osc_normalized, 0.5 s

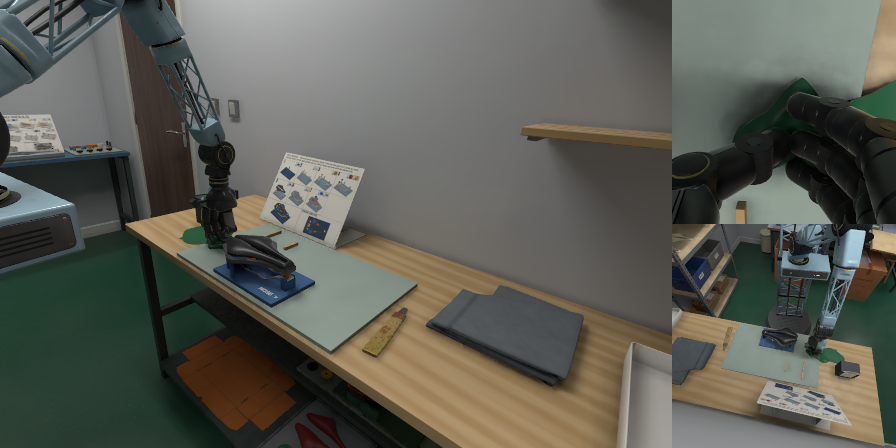R 654 149 48, -1 0 -100, 12 99 0, 0, tips 0 -6 171, 30 11 177, 0 14 175, -30 13 178. Base. Camera -36 -726 514, 79 50 -36, 55 -84 4

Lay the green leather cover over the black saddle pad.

[-0.004, -0.024, -0.034, 0.000, 0.000, 0.000, 0.49, 0.000, -0.246, 0.059, 0.000, 0.112, 0.001, 0.000, 0.189, 0.064, 0.000, 0.098, 0.000, 0.000, 0.000, 0.000]
